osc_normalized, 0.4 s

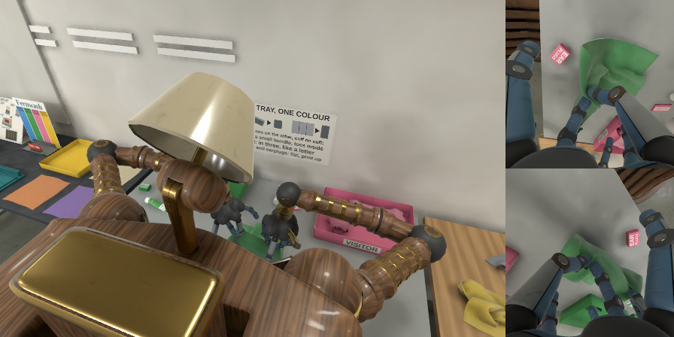R 475 -56 993, 4 14 -99, 1 99 14, 1, tips 0 -12 179, 115 0 177, 3 9 178, -116 0 177. L 476 110 995, 4 -18 -98, 48 87 -14, 1, tips 0 10 179, 115 0 177, -3 -11 180, -116 0 177. Base. Camera -249 -229 1908, 75 27 -60, 34 -94 -1

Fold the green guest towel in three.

[-0.043, -0.003, -0.240, -0.012, 0.010, 0.000, 1.00, 0.000, 0.000, 0.000, 0.000, 0.000, 0.000, 0.000, 0.000, 0.000, 0.000, 0.000, 0.000, -0.042, 0.000, -0.247, 0.007, 0.012, 0.010, 1.00, 0.000, 0.000, 0.000, 0.000, 0.000, 0.000, 0.000, 0.000, 0.000, 0.000, 0.000, 0.000, 0.000, 0.000, 0.000]
